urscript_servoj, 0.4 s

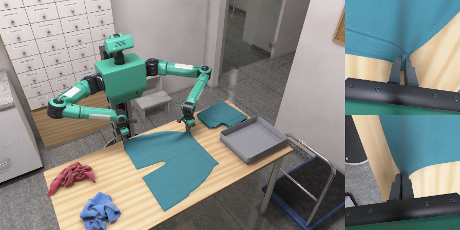R joints 109 44 -120 126 -90 68 -11, 451 -177 86, 1 1 -100, 100 0 1, 2. L joints 86 52 -99 107 -96 80 -34, 553 269 44, -1 1 -100, -100 -1 1, 8. Torso joints 584. Base. Camera 1791 -586 1369, -68 40 -62, 51 86 -1
servoj([1.8969, 0.7595, -2.0980, 2.2028, -1.5632, 1.1815, -0.1932]) # right
rq_move(250) # right
servoj([1.5088, 0.9150, -1.7304, 1.8717, -1.6722, 1.3907, -0.5908]) # left
rq_move(236) # left
set_torso([0.584])
set_base([0.000, 0.000, 0.0000])

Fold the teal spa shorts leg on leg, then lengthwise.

servoj([1.9781, 0.7550, -2.0335, 2.1151, -1.4111, 1.2625, -0.3063]) # right
rq_move(255) # right
servoj([1.5415, 0.9060, -1.7061, 1.8472, -1.6333, 1.4315, -0.6131]) # left
rq_move(243) # left
set_torso([0.585])
set_base([0.000, 0.000, 0.0001])
